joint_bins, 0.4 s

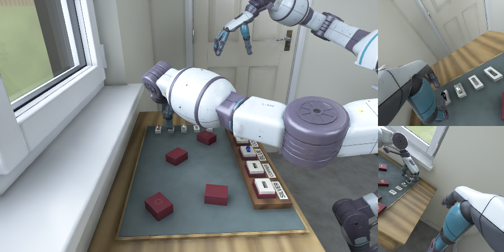R joints 81 99 -22 118 -89 73 -154, 589 -512 264, 0 0 -100, 100 0 0, 119, tips 21 -14 152, 30 130 154, 6 130 155. L joints 117 1 -74 50 100 -66 -45, 884 -245 41, 0 -6 -100, -5 100 -6, 18, tips 24 -31 133, 25 -85 135, 9 -54 93. Torso joints 273. Base. Camera 844 619 452, -4 -90 -44, -100 5 -1

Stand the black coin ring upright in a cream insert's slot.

128 128 128 128 128 128 128 255 128 128 128 128 128 128 128 128 128 127 127 128 127 127 129 128 39 128 128 128 128 128 128 128 128 128 128 128 128 128
